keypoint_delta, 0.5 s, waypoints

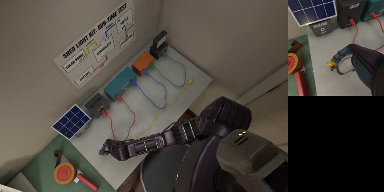R -198 1016 64, -50 74 -45, -12 45 88, 9, tips 11 27 105, 20 48 106, 5 50 105, -8 35 47, -18 35 43. Base. Camera 1075, 0 94 33, 100 0 0

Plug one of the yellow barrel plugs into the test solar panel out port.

R477520538440463531457465506t503516494i498490496m500494497r500499501l501499501
